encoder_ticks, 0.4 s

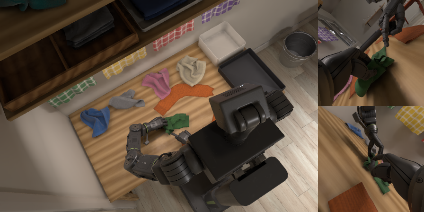R joints 9 11 -91 81 -55 -63 98, 277 83 838, 35 11 -93, 88 29 37, 0, tips 27 65 79, 24 93 101, 4 34 53, -8 32 49, -18 31 46. L joints 27 31 -65 52 131 -58 -122, 394 121 837, -2 -43 -90, 5 90 -43, 9, tips 14 -31 103, 18 -53 105, 3 -52 105, -11 -49 102, -24 -50 92. Torso joints 935. Base. Camera -42 253 2288, 36 -11 -93, -51 -85 -10
2152,2176,1010,2971,1421,1330,3165,0,27,65,79,24,93,101,4,34,53,-8,32,49,-18,31,46,2360,2398,1308,2641,3544,1388,660,9,14,-31,103,18,-53,105,3,-52,105,-11,-49,102,-24,-50,92,935,0,0,2048

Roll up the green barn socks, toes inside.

2152,2176,1010,2972,1422,1330,3164,0,27,65,79,24,93,101,4,34,53,-9,31,49,-18,31,45,2366,2419,1285,2688,3534,1426,691,0,14,-42,99,17,-45,103,3,-49,104,-11,-47,102,-23,-49,92,935,0,0,2048
